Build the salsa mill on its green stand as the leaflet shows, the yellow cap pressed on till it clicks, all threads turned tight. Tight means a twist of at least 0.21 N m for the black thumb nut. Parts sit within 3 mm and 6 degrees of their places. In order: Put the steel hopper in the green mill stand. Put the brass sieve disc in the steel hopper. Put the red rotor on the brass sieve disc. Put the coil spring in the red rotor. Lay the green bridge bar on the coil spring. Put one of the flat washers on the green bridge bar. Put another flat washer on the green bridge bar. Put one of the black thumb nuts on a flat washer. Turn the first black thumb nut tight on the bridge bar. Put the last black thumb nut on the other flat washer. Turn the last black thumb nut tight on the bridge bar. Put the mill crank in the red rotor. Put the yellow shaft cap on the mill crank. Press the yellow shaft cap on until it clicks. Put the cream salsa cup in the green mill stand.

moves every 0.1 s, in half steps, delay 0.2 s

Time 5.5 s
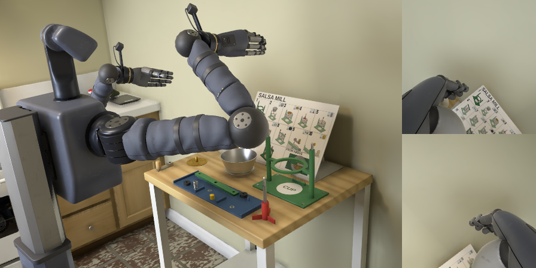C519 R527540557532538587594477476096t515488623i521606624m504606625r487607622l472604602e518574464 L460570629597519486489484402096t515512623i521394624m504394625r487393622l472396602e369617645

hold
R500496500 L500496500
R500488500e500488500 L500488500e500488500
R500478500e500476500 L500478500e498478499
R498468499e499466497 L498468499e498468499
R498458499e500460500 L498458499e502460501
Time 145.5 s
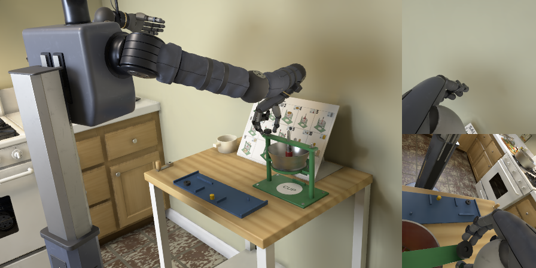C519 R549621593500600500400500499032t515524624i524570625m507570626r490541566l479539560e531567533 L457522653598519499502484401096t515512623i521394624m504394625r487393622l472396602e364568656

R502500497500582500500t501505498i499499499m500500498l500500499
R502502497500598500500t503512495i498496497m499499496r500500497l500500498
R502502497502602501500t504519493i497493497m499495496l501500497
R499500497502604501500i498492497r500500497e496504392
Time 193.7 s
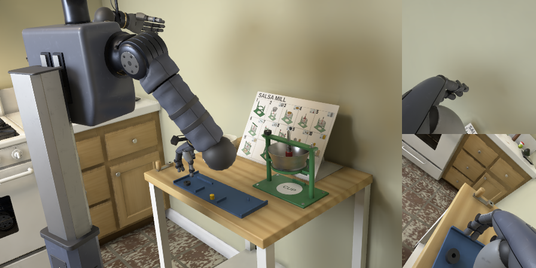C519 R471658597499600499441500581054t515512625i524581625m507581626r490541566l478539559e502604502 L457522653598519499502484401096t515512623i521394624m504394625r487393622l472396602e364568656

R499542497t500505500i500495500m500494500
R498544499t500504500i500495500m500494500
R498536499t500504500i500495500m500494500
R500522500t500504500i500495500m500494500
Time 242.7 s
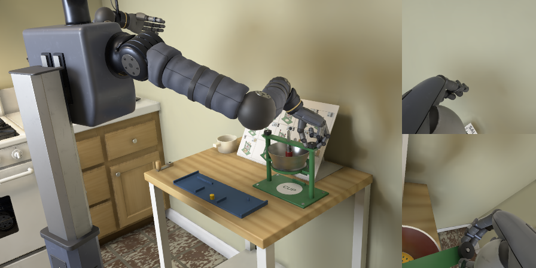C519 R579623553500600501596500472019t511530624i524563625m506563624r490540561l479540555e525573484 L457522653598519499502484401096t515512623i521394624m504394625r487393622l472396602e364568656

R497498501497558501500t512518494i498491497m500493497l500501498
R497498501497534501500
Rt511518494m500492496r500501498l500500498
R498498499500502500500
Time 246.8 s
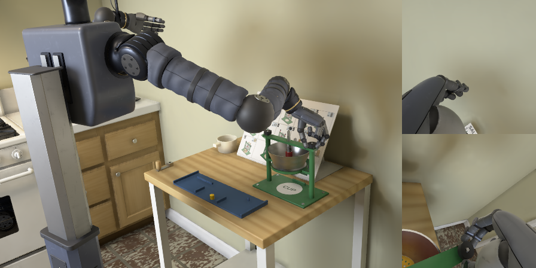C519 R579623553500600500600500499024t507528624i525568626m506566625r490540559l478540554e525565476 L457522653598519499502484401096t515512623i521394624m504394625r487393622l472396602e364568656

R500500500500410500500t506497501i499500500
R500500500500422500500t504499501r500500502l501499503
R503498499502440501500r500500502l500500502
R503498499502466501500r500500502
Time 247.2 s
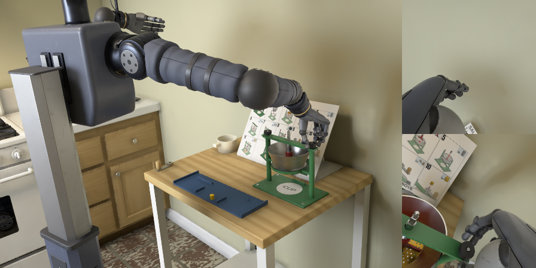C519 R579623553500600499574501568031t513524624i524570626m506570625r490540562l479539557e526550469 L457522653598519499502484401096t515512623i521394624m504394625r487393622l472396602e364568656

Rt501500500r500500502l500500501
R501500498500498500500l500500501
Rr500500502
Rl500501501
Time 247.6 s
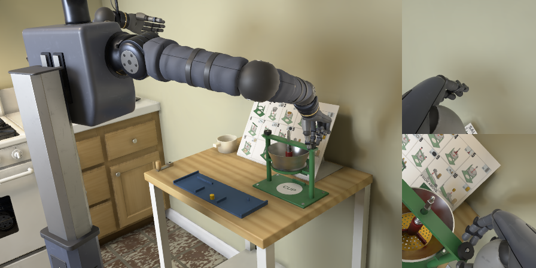C519 R579622553500600500563500578031t514524625i524570626m506570625r491540564l479538558e526549469 L457522653598519499502484401096t515512623i521394624m504394625r487393622l472396602e364568656

Rt500503500i500496500m500498501
R500500500500504500500t500512500i500488500m500490501
R498500499500512500500i500488500m500488500
R497502501500532500500t500501499i500493499m500494499
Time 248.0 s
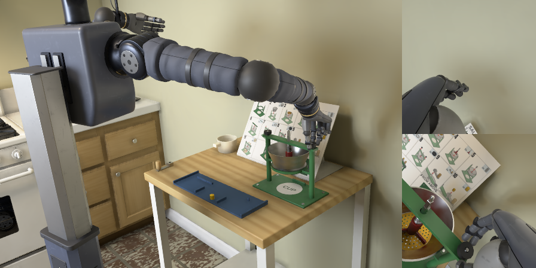C519 R579622553500600500563500577025t515527625i524566626m506568626r491540566l479539560e526549469 L457522653598519499502484401096t515512623i521394624m504394625r487393622l472396602e364568656

R497502501500556500500t501506498i499495498
R497502501500572500500t503517494i498491496m500493496r500501498l500500498e496550514
R498500499498582499500t504526491i497488495m500488494r500500497
R499500497498578499500t506530488i497486495m499485493l501500497
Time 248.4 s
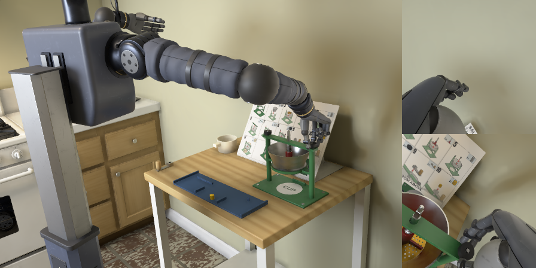C519 R579622554500600500587500549020t513529624i525562626m506565626r491540566l479539559e525554470 L457522653598519499502484401096t515512623i521394624m504394625r487393622l472396602e364568656

R500498496500564500500t509529489m499483492r500500497
R501498494500544500500t513528490m498481492r500500497l501501498
Rt517528490m497479491l500500498
R499498490497508501500t520529489i497490496r500500497l500500498
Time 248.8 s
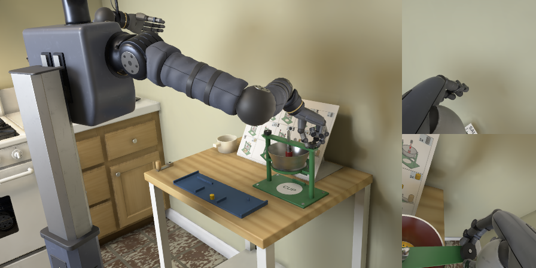C519 R579622555501600501600499504017t504531623i525559625m509568626r491540561l479540556e525566476 L457522654598519499503484401096t515512623i521394624m504394625r487393622l472396602e364568656

hold
Rt521529489i497489496m498478490r499500497l500501498
hold
R499500497499514502500t518529489i496486495r500501498l500501498
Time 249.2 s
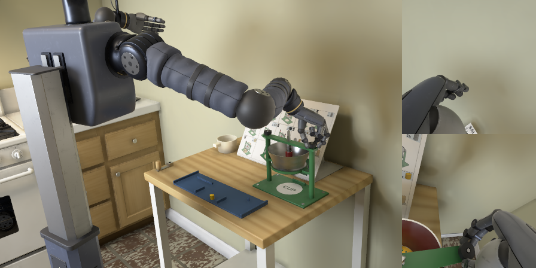C519 R579622553501600500600499502019t508531624i525561625m506568627r491540559l479540554e525567477 L457522653598519499502484401096t515512623i521394624m504394625r487393622l472396602e364568656

R498500499501538503500
R497500501501550503500t518529488l500501498
R498500503500544500500t516529488i495482494m499488495r499501499
R500500504500528500500
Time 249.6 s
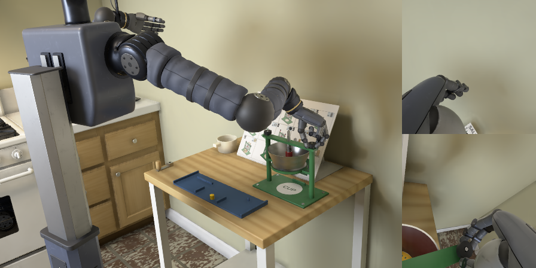C519 R579622553500600500598500480016t513531624i526563626m506561624r491541557l478541552e524572482 L457522652598519499502484401096t515512623i521394624m504394625r487393622l472396602e364568656

R500500504499512502500
Ri495481492m500490495r500502499
hold
hold
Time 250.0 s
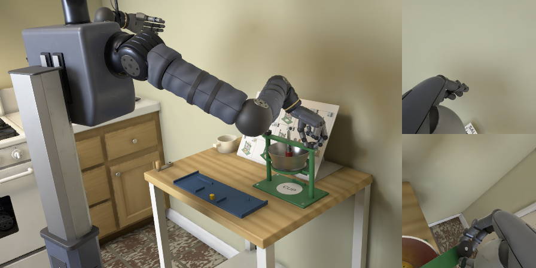C519 R579622553500600500595500468016t513531624i525564626m505560624r490542556l478542551e524575486 L457522653598519499502484401096t515512623i521394624m504394625r487393622l472396602e364568656

R500500504500526500500
R500500504500550500500
R500500504500548500500t517529487i496481493
R501500503499538502500
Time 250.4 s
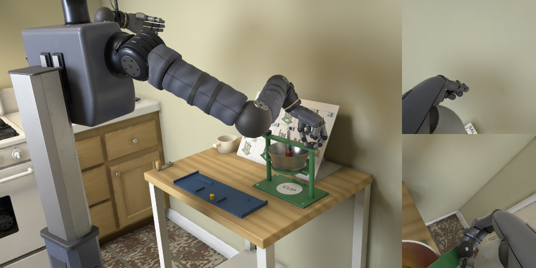C519 R579622553500600500588500452016t509532624i526564626m505562625r490543556l478542551e524579491 L457522653598519500503484401096t515512623i521394624m504394625r487393622l472396602e364568656

R500498500499522502500
R500500500i494481492m500486494
hold
hold
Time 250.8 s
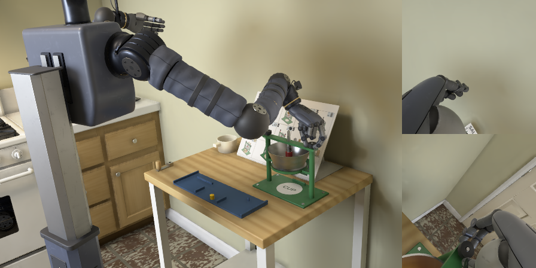C519 R579622554501600500579499439016t507532623i527563626m505563625r490543556l478542551e524581496 L457522653598519499502484401096t515512623i521394624m504394625r487393622l472396602e364568656

Rt512515496i496490497m500493497
Rt500501500i500500501m501500500
Rt500498500i500502500m500502500
Rt501497500i500504500m500503500
Rt502496500i500504499m499504500
Rt504491500i500508499m500508500r500499502l500499501
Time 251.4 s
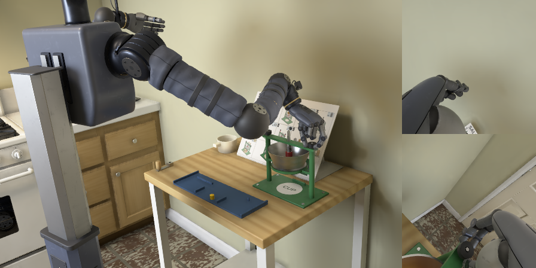C519 R579622553500600500578500438020t506530623i527565626m505565625r490543556l478542551e524581496 L457522653598519499502484401096t515512623i521394624m504394625r487393622l472396602e364568656

Rt506491501i498507500m501506500r500498506l501497503
Rt506494501i497505500m501503500r500499504l501498505
Rt505498501i497501500r500497504
Rr500499505l500500502
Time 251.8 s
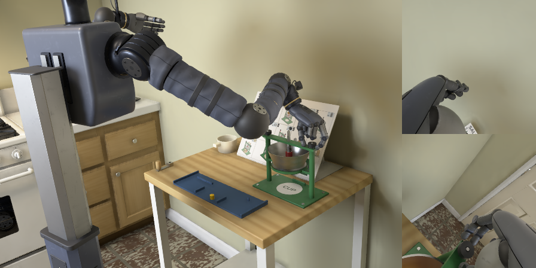C519 R579622553500600500578500437036t512521624i525573625m506572625r490541560l479539554e524581497 L457522653598519499502484401096t515512623i521394624m504394625r487393622l472396602e364568656

Rt503500500l500501503
hold
R500500500t502501500r500500502l500500503
Rr500500501
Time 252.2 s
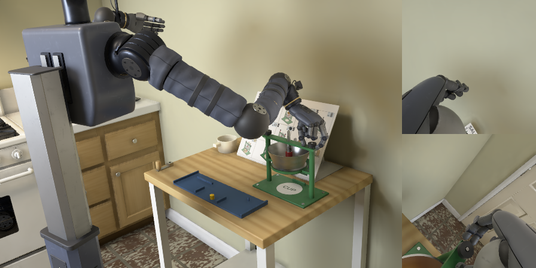C519 R579622554500600500578500438036t515521624i524572625m506572625r490540565l478540557e524581497 L457522653598519499502484401096t515512623i521394624m504394625r487393622l472396602e364568656

Rt501501500
R500490500t500502500i499499500m500499500
R500472500t500507499i499496499m500497499r500501498l501500499
R492464498t500510498i499495499m500495499r500500497l501500497e508484491
R476470497500496500500t499499500i501500500m501500500r500500501l501500501
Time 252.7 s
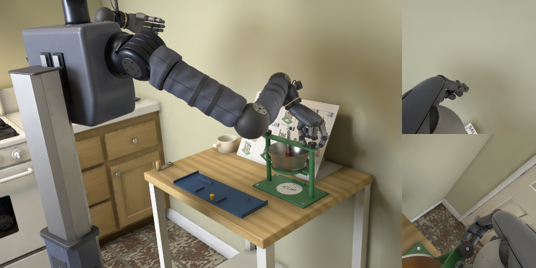C519 R579621554500600500578500438034t516523624i524572625m506571625r490540566l478539559e525580497 L457522653598519499502484401096t515512623i521394624m504394625r487393622l472396602e364568656

R452482501500488500500i501502501
R430490511500482500500m500503501r500500502l500500502
R412500525500478500500
R404508537500476500500
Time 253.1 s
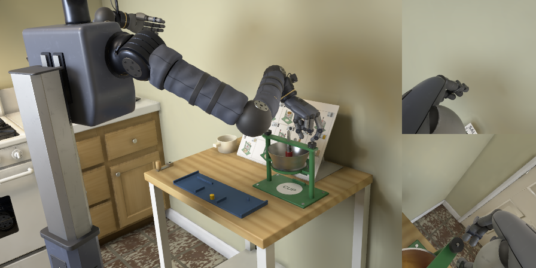C519 R569615554501600500583499444032t515524624i524571625m507570625r490540566l479539559e524579492 L457522653598519499502484401096t515512623i521394624m504394625r487393622l472396602e364568656

R403512546499476502500e494514513
R406514553501476503500e511494521
R410516555501476503500e520484529
R411518553500476500500e521484539
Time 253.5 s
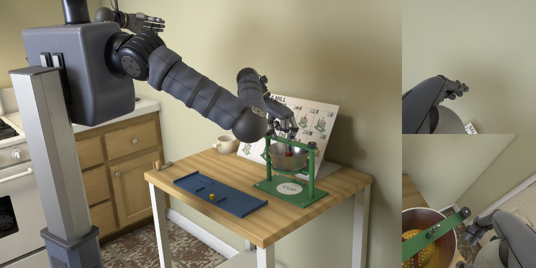C519 R548617564500600500592500460033t515523624i524571626m506571625r490540566l479539559e524581494 L457522653598519499502484401096t515512623i521394624m504394625r487393622l472396602e364568656

R412520556500476500500e519486549
R410520558501474503500e513490559
R412520559501474503500e508496566
R414522560500476500500e503502572
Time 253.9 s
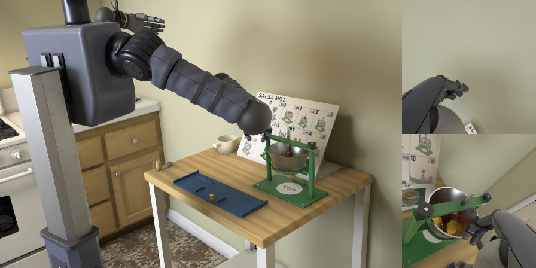C519 R529622576500600500598500478033t515523624i524571626m506571625r490540566l479539559e527578505 L457522653598519499502484401096t515512623i521394624m504394625r487393622l472396602e364568656

R416522561500476500500e493510576
R416522561501476503500e484516575
R416524561501476503500e475522574
R417526562500474500500e468526572
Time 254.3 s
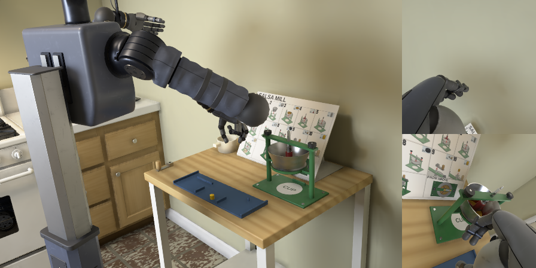C519 R510626589500600500600500496033t515523624i524571626m506571625r490540566l479539559e526580522 L457522653598519499502484401096t515512623i521394624m504394625r487393622l472396602e364568656

R418526565500474500500e461526570
R418526565500476500500e458522568
R418526565502476501500e456518567
R420528566502476501500e454516563
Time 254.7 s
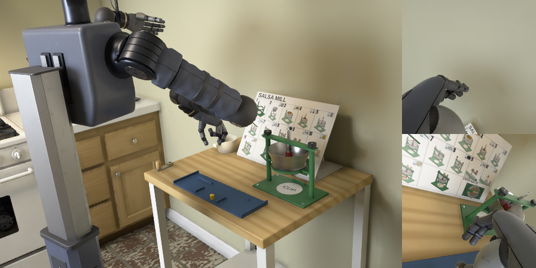C519 R494632602500600500599500513033t515523624i524571626m506571625r490540566l479539559e518586538 L457522653598519499502484401096t515512623i521394624m504394625r487393622l472396602e364568656

R422528565500476500500e451512561
R424528566500474500500e449510560
R423530568502474501500e447508556
R425532569502476501500e443504554
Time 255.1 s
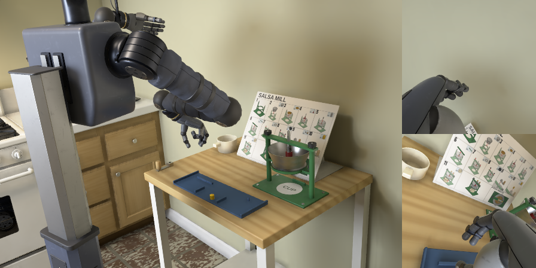C519 R476638616500600499595500531033t515523624i524571626m506571625r490540566l479539559e507588552 L457522653598519499502484401096t515512623i521394624m504394625r487393622l472396602e364568656

R428534571502476501500e441500553
R432536573500476500500
R439536573500476500500
R448538569502476501500
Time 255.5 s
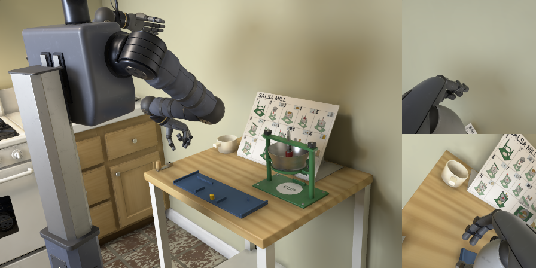C519 R460645632500600500587500548033t515523624i524571626m506571625r490540566l479539559e493589564 L457522653598519499503484401096t515512623i521394624m504394625r487393622l472396602e364568656

R464538562502480501500
R482536552502484501500
R494532536502488501500
R500528519e486498508
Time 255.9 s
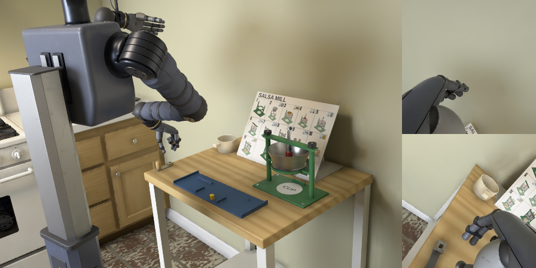C519 R450654648501600499578500563033t515523624i524571626m506571625r490540566l479539559e481588571 L457522653598519499503484401096t515512623i521394624m504394625r487393622l472396602e364568656

R503520507
hold
hold
hold
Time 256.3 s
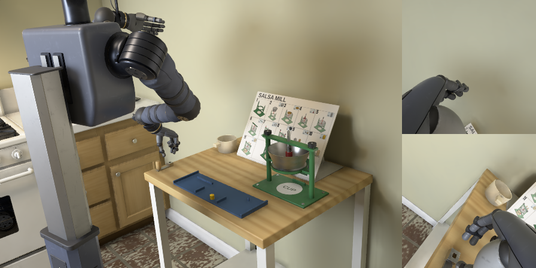C519 R450658650500600500576500565033t515523624i524571626m506571625r490540566l479539559e479588572 L457522653598519499502484401096t515512623i521394624m504394625r487393622l472396602e364568656

R501520498i500499500
R500538500
R498544499500498500500
R498540499e475520487
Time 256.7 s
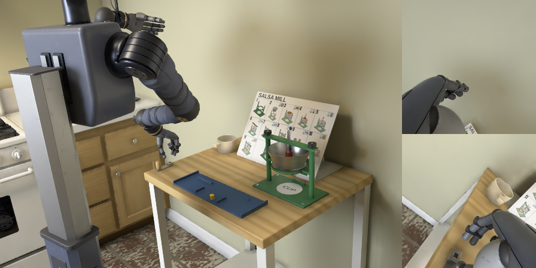C519 R450663650500600500576500565033t515523624i524570626m506571625r490540566l479539559e477589572 L457522653598519499502484401096t515512623i521394624m504394625r487393622l472396602e364568656

R501532498e477518488
R501518498
R500506500
hold
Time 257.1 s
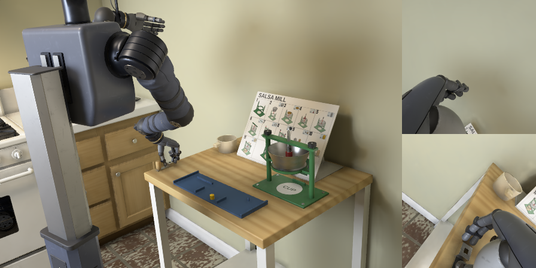C519 R450669650500600500575500566033t515523624i524570625m506571625r490540566l479539559e472592570 L457522653598519499502484401096t515512623i521394624m504394625r487393622l472396602e364568656

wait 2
Rt501504500i500494500m500495500
hold
Ri500494500m500495500
Rt501504500i500494500m500495500
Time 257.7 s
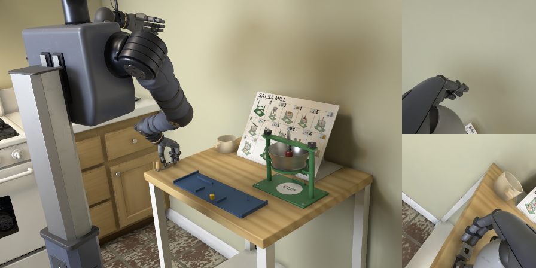C519 R450669650500600500575500566026t515525624i524565626m506567625r490540566l479539559e472592570 L457522653598519499502484401096t515512623i521394624m504394625r487393622l472396602e364568656

Rt500504500i499499500m500495500
Rm500495500
Rt500504500m500501500
Rt500505500
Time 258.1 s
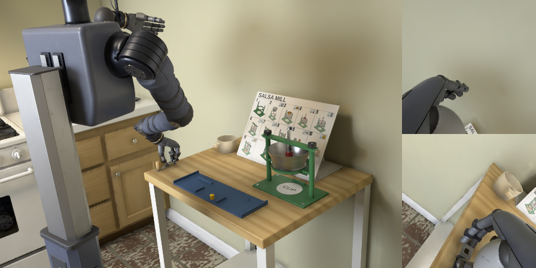C519 R450669650500600500575500566021t515528624i523564626m506563626r490540566l479539559e472592570 L457522653598519499502484401096t515512623i521394624m504394625r487393622l472396602e364568656

hold
Rt501504499i500496499m500496499
Rt502514495i499490497m500490496r500501498l500500498
Rt503524491i498485495m500485494r500500497
Rt503527490i498485495m499485494l501500497
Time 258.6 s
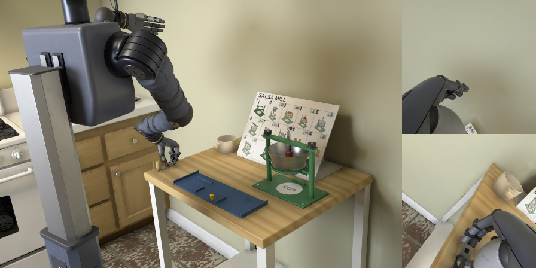C519 R450669650500600500575500566018t515530624i523563625m506563625r490540565l479539558e472592570 L457522653598519499502484401096t515512623i521394624m504394625r487393622l472396602e364568656

Rr500500497
Rt503527490r500500497l501501498
Rr500500497l500500498
Rr500500497l500500498
hold
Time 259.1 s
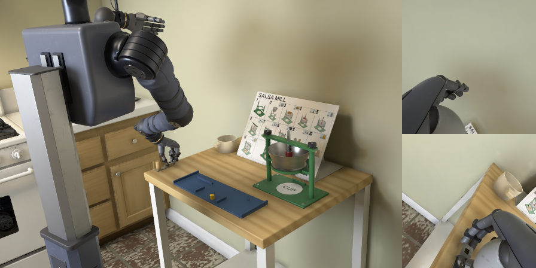C519 R450669650500600500575500566017t515531624i524562625m506562625r490540561l479540555e472592570 L457522653598519499502484401096t515512623i521394624m504394625r487393622l472396602e364568656

Rr500501497l500501498
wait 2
R501492498r499501498l500501498
R502472497
R514452492500494500500
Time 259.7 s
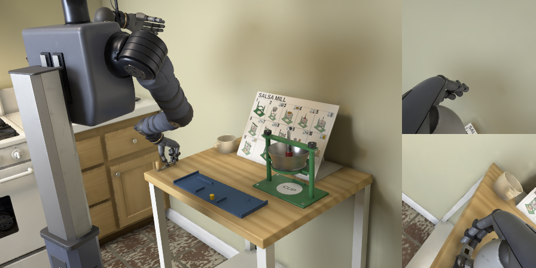C519 R450669650500600500575500566017t515531624i523562625m506562625r490541557l479541552e473592570 L457522653598519499502484401096t515512623i521394624m504394625r487393622l472396602e364568656

R534444479500486500500m500487494r500502499
R553442464500478500500
R569442453500472500500e618476453
R577444447499470502500e621466445
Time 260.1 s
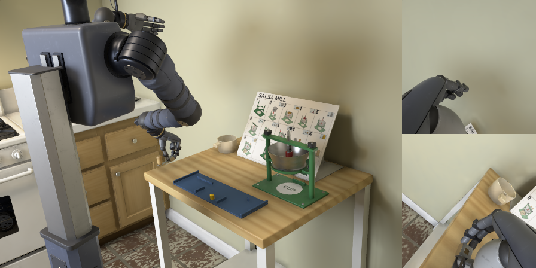C519 R456658646501600500569499573017t515531624i523562625m506562625r490543556l478542551e488591565 L457522653598519499502484401096t515512623i521394624m504394625r487393622l472396602e364568656

R580444446499470502500e613460435
R580446446499470502500e602454429
R580448446500468500500e596448425
R581450444500468500500e586444421
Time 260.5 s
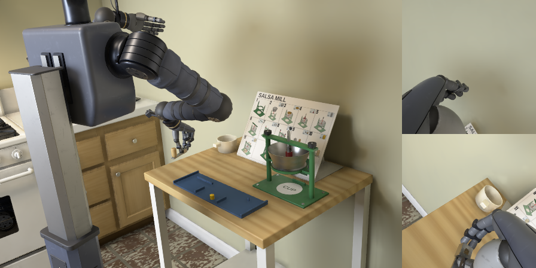C519 R474646634500600500550500586017t515531624i524562625m506562625r490543556l478541551e513582551 L457522653598519499502484401096t515512623i521394624m504394625r487393622l472396602e364568656

R581450444497470501500e575440417
R583450445497470501500e564434415
R583452445499470502500e556430413
R581454444500470500500e546432411
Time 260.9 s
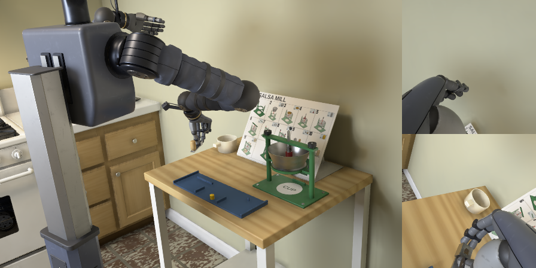C519 R491635622500600500529500596017t515531624i524562625m506562625r490543556l478541551e530569533 L457522653598519499502484401096t515512623i521394624m504394625r487393622l472396602e364568656

R582454443500470500500e536428412
R584454444499470502500
R584456444499470502500
R584456444498468499500
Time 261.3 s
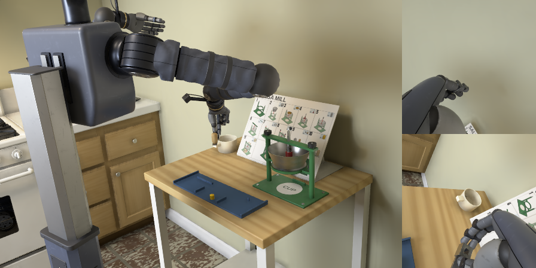C519 R510625610500600500506500600017t515531624i524562625m506562625r490543556l478541551e538554513 L457522653598519499502484401096t515512623i521394624m504394625r487393622l472396602e364568656

R584458444498468499500
R584458444499470502500
R584458444499470502500
R584460444500468500500
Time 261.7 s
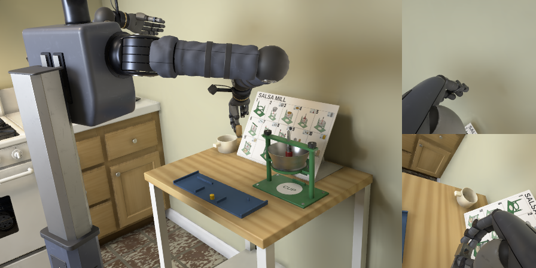C519 R528615597500600500484500599017t515531624i524562625m506562625r490543556l478541551e538543498 L457522653598519499502484401096t515512623i521394624m504394625r487393622l472396602e364568656

R583462441500468500500
R582464443500468500500
R581466444500470500500
R574474449498472499500e502492504
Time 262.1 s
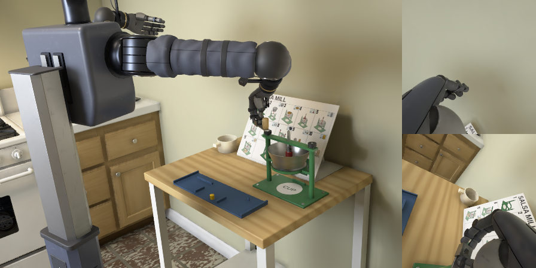C519 R545608586500600500464500593017t515531624i524562625m506562625r490543556l478541551e536542490 L457522653598519499502484401096t515512623i521394624m504394625r487393622l472396602e364568656

R562484456498476499500
R549496467498482499500
R535512477498486499500
R520520487500492500500t502527489m499488495
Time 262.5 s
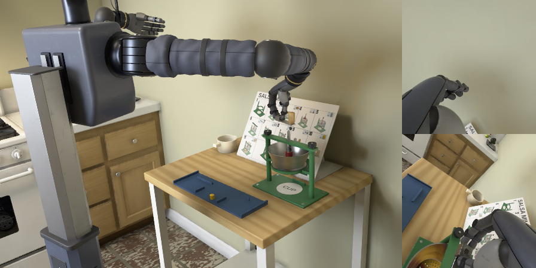C519 R561603575500600500446500584017t515531624i524562625m506562625r490543556l478541551e537541490 L457522653598519499502484401096t515512623i521394624m504394625r487393622l472396602e364568656

R509522494
R501518498
R500508500498500499500
hold
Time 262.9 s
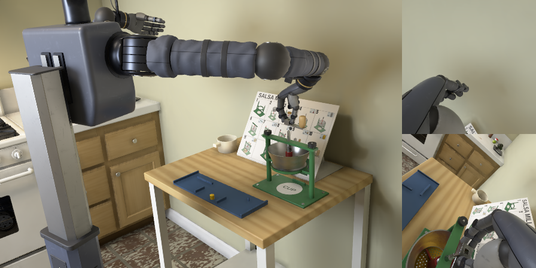C519 R564608573500600501443499582016t515531624i524562625m506562625r490543556l478541551e537543492 L457522653598519499502484401096t515512623i521394624m504394625r487393622l472396602e364568656

hold
R497504501496496500500
R496508502492494498500
R499512502
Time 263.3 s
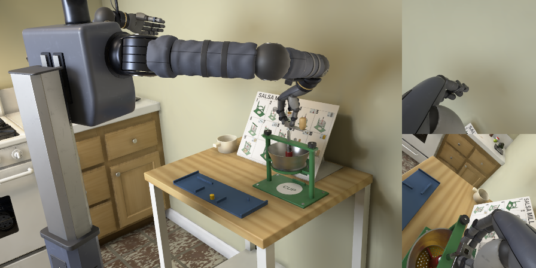C519 R564608573500600499442501581016t515531624i524562625m506562625r490543556l478541551e537543493 L457522653598519499502484401096t515512623i521394624m504394625r487393622l472396602e364568656

R500512500
R500510500
R498508499
hold
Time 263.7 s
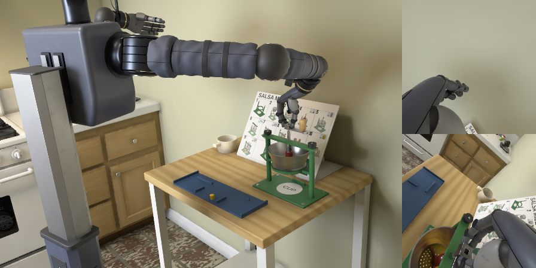C519 R564611573501600496441503580016t515531624i524562625m506562625r490543556l478541551e538544495 L457522653598519499502484401096t515512623i521394624m504394625r487393622l472396602e364568656

hold
hold
R499502502
R500506500499500502500
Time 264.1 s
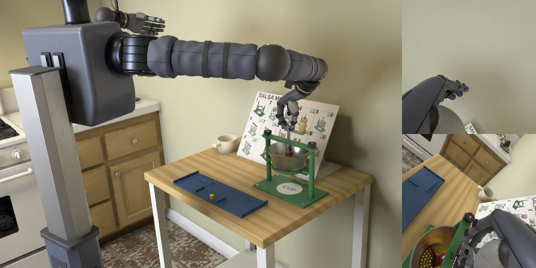C519 R564612573501600497441503580016t515531624i524562625m506562625r490543556l478541551e538544495 L457522653598519499502484401096t515512623i521394624m504394625r487393622l472396602e364568656

R500506500
R500506500
R498512499
R498516499
